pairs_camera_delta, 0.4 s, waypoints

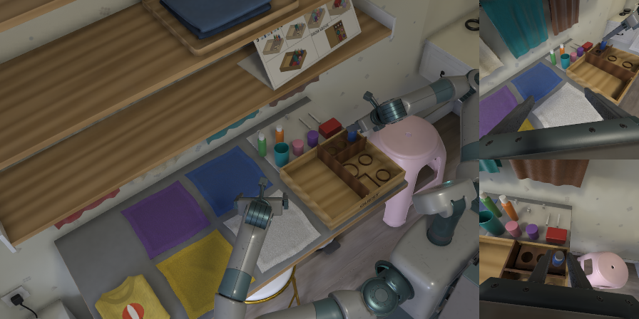R 438 -128 1937, -27 13 95, 82 -49 30, 40. L 76 121 1645, 10 -13 99, 99 -1 -10, 128. Base. Camera 1588, -8 -62 -78

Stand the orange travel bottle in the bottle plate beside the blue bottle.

R: position x=-47 y=-4 z=-26 rotation rx=-0.5 ry=-0.1 rz=+0.2 | L: position x=+0 y=+0 z=+0 rotation rx=-0.1 ry=+0.1 rz=+0.0 | base forward=+0 left=+0 turn_left=+0.0
